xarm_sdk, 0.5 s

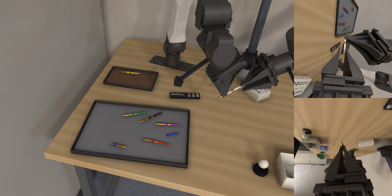R 332 -40 923, -24 52 -82, -80 -58 -14, 5. L 294 15 940, 35 -80 -48, 9 -49 87, 16. Camera 958 11 1398, -69 -33 -64, -43 90 0
right.set_servo_cartesian([331.8, -40.4, 922.7, -170.6, 33.5, -48.8])
right.set_gripper_position(62)
left.set_servo_cartesian([294.0, 15.1, 940.3, 119.2, -5.6, 20.4])
left.set_gripper_position(176)

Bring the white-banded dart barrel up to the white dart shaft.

right.set_servo_cartesian([332.1, -40.5, 922.7, -170.5, 33.5, -48.7])
right.set_gripper_position(10)
left.set_servo_cartesian([291.8, 12.5, 942.9, 117.5, 43.3, 46.6])
